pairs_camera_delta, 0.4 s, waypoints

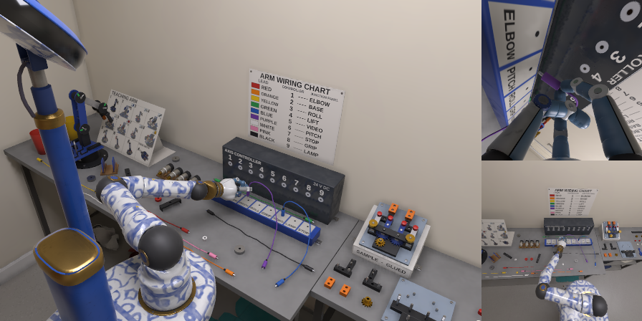R 28 117 1590, 75 2 66, 30 -90 -31, 14, tips 0 28 102, 8 2 144, -8 2 144. Base. Camera 1841, 1 -85 -53

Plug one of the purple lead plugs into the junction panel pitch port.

position x=-1 y=+18 z=+7 rotation rx=+1.8 ry=+1.7 rz=-2.7 grip=-14 thumb thumb_x=+0 thumb_y=+0 thumb_z=-1 index index_x=-13 index_y=-2 index_z=-7 middle middle_x=+13 middle_y=-2 middle_z=-7 | base forward=+0 left=+0 turn_left=+0.0
